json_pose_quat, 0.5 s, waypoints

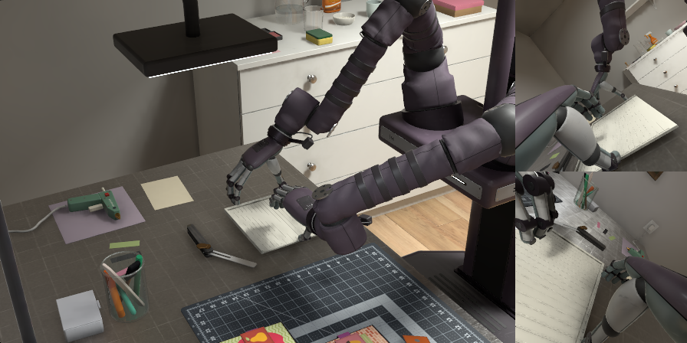R 615 -116 29, 4 -1 -100, 100 -6 4, 114, tips 11 -21 138, 21 110 140, 4 109 141, -13 110 136, -28 111 118. L 617 62 57, 1 -63 -78, -1 78 -63, 72, tips 15 2 140, 21 -85 141, 4 -86 140, -13 -86 136, -27 -89 121. Camera 1260 1219 923, -38 -79 -49, -89 45 -4
{"right": {"position": [0.615, -0.116, 0.029], "rotation": [0.017, 0.728, 0.686, 0.011], "gripper": 0.114, "thumb": [0.011, -0.021, 0.138], "index": [0.021, 0.110, 0.140], "middle": [0.004, 0.109, 0.141], "ring": [-0.013, 0.110, 0.136], "little": [-0.028, 0.111, 0.118]}, "left": {"position": [0.617, 0.062, 0.057], "rotation": [0.001, -0.004, 0.943, -0.333], "gripper": 0.072, "thumb": [0.015, 0.002, 0.140], "index": [0.021, -0.085, 0.141], "middle": [0.004, -0.086, 0.140], "ring": [-0.013, -0.086, 0.136], "little": [-0.027, -0.089, 0.121]}}

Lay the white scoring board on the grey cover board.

{"right": {"position": [0.616, -0.105, 0.017], "rotation": [0.015, 0.718, 0.696, 0.013], "gripper": 0.112, "thumb": [0.018, -0.020, 0.138], "index": [0.026, 0.105, 0.141]}, "left": {"position": [0.616, 0.060, 0.045], "rotation": [0.002, -0.005, 0.940, -0.341], "gripper": 0.057, "thumb": [0.014, -0.008, 0.139], "index": [0.021, -0.086, 0.140]}}
